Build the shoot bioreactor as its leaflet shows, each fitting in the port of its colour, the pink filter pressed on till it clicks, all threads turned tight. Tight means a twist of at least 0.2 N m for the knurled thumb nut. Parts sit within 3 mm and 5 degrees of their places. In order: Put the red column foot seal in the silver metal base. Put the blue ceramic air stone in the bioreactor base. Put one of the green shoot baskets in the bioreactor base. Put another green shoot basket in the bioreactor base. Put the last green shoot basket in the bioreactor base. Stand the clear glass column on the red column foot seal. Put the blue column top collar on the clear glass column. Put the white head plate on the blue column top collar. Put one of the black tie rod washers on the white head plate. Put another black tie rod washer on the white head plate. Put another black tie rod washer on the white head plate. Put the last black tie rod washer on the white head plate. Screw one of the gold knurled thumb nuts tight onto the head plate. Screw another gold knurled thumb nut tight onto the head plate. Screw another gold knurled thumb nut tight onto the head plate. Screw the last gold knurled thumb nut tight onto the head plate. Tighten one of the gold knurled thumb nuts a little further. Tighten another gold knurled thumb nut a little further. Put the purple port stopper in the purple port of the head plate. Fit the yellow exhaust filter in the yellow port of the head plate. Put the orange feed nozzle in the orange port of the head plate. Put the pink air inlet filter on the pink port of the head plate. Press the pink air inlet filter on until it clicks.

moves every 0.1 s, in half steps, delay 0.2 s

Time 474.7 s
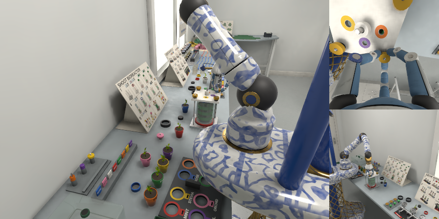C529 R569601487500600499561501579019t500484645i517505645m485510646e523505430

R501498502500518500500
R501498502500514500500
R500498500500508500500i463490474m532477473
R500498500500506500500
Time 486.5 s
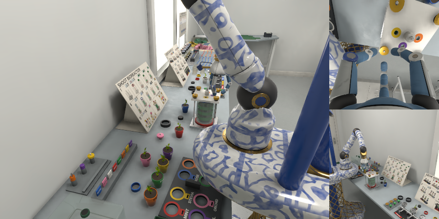C529 R561593463500600500560500580037t500474646i523513647m477513646e521493403

R500530500
R500530500
R500524500
R500518500
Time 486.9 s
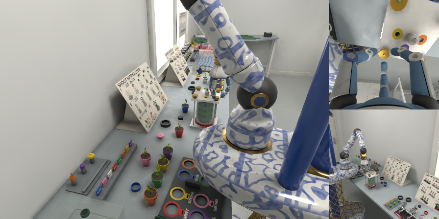C529 R561599463500600500560500580037t500474646i523513647m477513646e521494406

R499510498
hold
hold
hold
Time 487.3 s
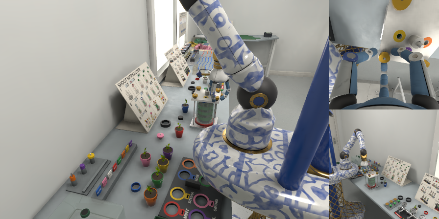C529 R561601463500600500560500580037t500474646i523513647m477513646e521494407

hold
Rt500502500i498499500m502499500
Rt500504500i496497500m504498500
hold
Rt500504500i496497500m504498500
Rt500504500i496498500m504498500
Rt500504500i496498500m504498500
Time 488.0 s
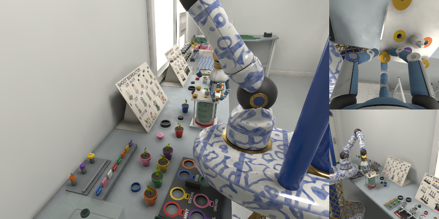C529 R561601463500600500560500580028t500478646i519511647m481511646e521494407

Rt500504500i499500500m500501500
R500500500t500504501m499500500
Rt500504499i492496497m508496497
Rt500514492i478487487m522487487
Rt500519488i472484482m528484482
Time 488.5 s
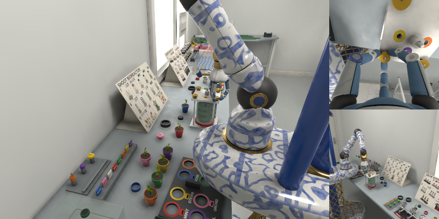C529 R561601463500600500560500580023t500482647i518510647m482510647e521494407

Rt500519489
R500498500500502500500
R500498500500506500500t500519489i473485481m527485482
R500498500500512500500t500520489i472484481m528485481
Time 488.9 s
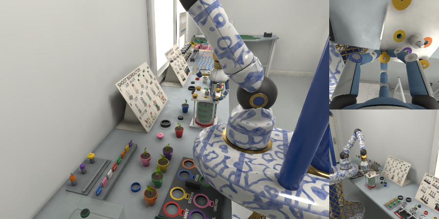C529 R561602463500600500560500580020t500483646i516509646m484509646e521494408

R500498500500516500500t500521488i472484480
R500500500500518500500i471484480m529484480
R500500500500518500500i470485479m529483480
R500498500500516500500t500522487i469485478m528482479
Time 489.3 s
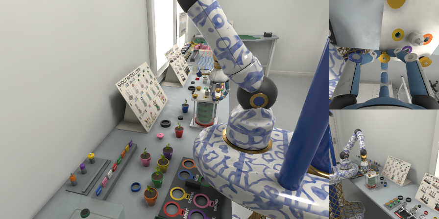C529 R561602463500600500568500573020t500483646i517508646m485510646e519495408

R498498501500516500500t500525485i465484475m530480476
R498498501500516500500t500526484i464484473m531478474
R498498501500518500500
R499498503500516500500i463485473m530477474
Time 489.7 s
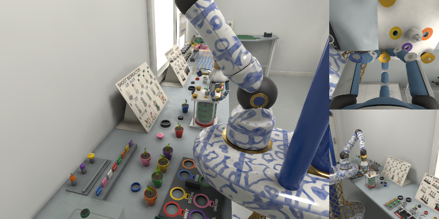C529 R561602463500600500575500566019t500483645i517507646m486511646e518496408

R499498503500512500500
R499498503500510500500i462487473m529476475
R500500500500498500500
R500500500500496500500i461488472m528475474
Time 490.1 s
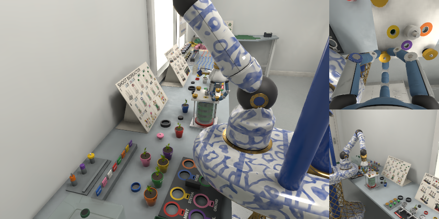C529 R561602462500600500581500558019t500483645i518505646m487512646e517497408

hold
Ri461489473m528474475
hold
hold
R499498503i460489472m527473474
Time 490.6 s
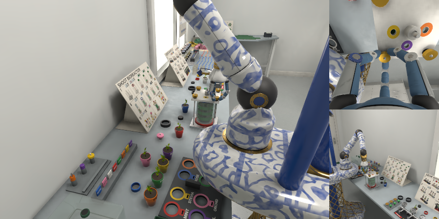C529 R561602462500600500580500560019t500483645i518506646m487511646e517497408

R499496503500504500500
hold
hold
hold
Rt501526483i461489472
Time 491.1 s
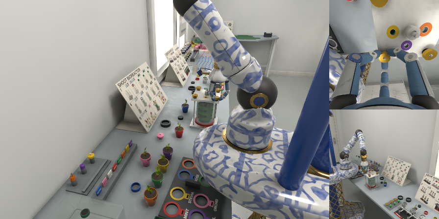C529 R561601463500600500581500559019t500483645i517507646m486510646e517497408

R499498503500504500500
hold
hold
Rt501526484i461490472m528473474
hold
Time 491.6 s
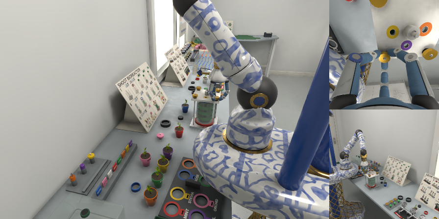C529 R561602463500600500581500559019t500483645i517508646m485510646e517497408

R501496502500504500500
R500500500500500500500
hold
hold
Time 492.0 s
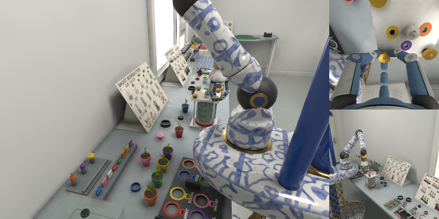C529 R561601463500600500581500558019t500483645i516509646m484509646e517497408

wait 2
Rt501523486i465486475m530479476
Rt500511495i483494492m514489492
Rt500499500i499500500m500499500
Ri500501500m499500500
Rt500499500i500502500m499500500
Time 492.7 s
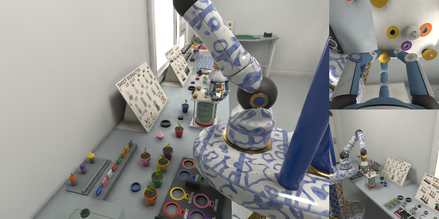C529 R561602463500600500581500559020t500483646i516508646m484510646e517497408

Rt500499499i501502499m498500499
Rt500497499i502503499m497501499
Rt500493500i505504499m494502499
Rt500494501i504503500m495502500
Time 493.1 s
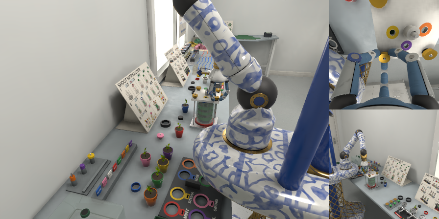C529 R561602463500600500581500559025t500480645i518510646m482511646e517497408

Rm497502501
hold
Ri501500501
hold
